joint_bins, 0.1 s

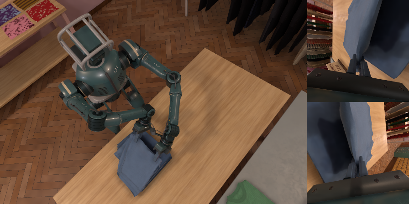R joints 108 -4 -124 91 -83 100 -101, 429 -82 918, 17 -69 -70, 7 -70 71, 8. L joints 82 14 -91 61 -60 47 36, 593 -69 920, 11 -73 -67, -5 67 -74, 10. Torso joints 365. Base. Camera 916 -154 2135, -44 22 -87, 63 77 -12

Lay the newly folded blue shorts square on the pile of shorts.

124 123 128 121 129 129 129 12 127 129 128 126 129 132 125 14 128 128 128 128
